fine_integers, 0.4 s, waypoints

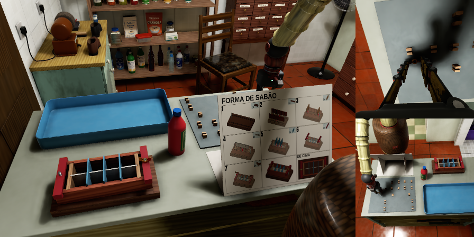R 653 -246 32, 0 0 -100, 27 96 0, 35. Base. Camera -14 502 678, 71 -35 -61, -44 -90 1
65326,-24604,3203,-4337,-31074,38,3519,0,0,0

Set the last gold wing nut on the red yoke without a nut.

65315,-24583,6075,-4344,-31115,69,32,10,-10,0
